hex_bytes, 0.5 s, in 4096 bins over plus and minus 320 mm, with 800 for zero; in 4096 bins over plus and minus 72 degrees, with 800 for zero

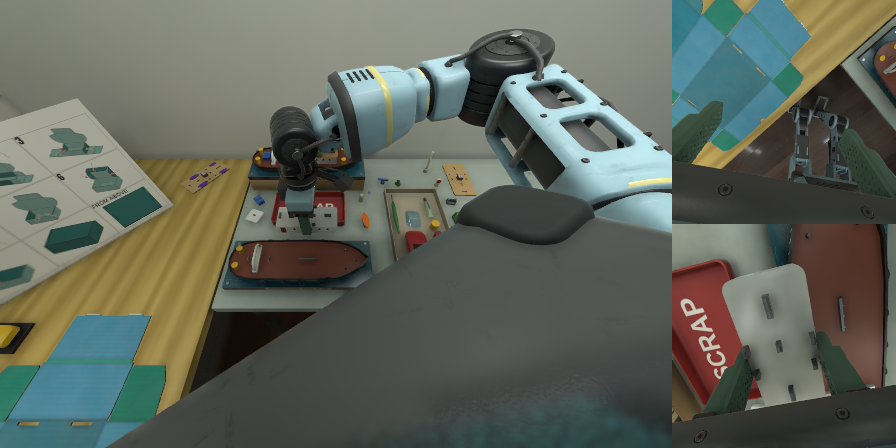R -65 414 312, 1 100 0, -1 0 -100, 56. L -407 114 14, 0 100 0, 84 0 53, 110. Base. Head -32 54. Camera 517, 0 81 58, 100 0 0

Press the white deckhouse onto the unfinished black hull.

7FA80687A7FF8057F5884800800800800800800000800800800800800
